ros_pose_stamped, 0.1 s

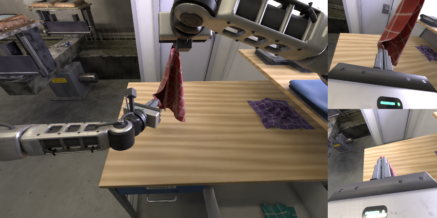R 548 -41 1231, 84 4 -55, 5 -100 0, 2. L 520 35 1024, 90 -34 -26, -35 -94 0, 2. Base. Head 0 43. Camera 123 0 1361, 73 0 -68, 0 -100 0
right_pose: {position: {x: 0.5477, y: -0.0407, z: 1.2311}, orientation: {x: -0.880, y: -0.022, z: -0.475, w: 0.011}}
right_gripper: {position: 0.0018}
left_pose: {position: {x: 0.5201, y: 0.0351, z: 1.0239}, orientation: {x: 0.781, y: -0.141, z: 0.599, w: 0.108}}
left_gripper: {position: 0.0017}
base: {forward: 0.0000, left: 0.0000, turn_left: 0.000}
head: {pan: -0.002, tilt: 0.750}

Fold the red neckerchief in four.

right_pose: {position: {x: 0.5429, y: -0.0403, z: 1.2284}, orientation: {x: -0.884, y: -0.035, z: -0.467, w: 0.018}}
right_gripper: {position: 0.0005}
left_pose: {position: {x: 0.5136, y: 0.0495, z: 1.0306}, orientation: {x: 0.770, y: -0.195, z: 0.589, w: 0.149}}
left_gripper: {position: 0.0004}
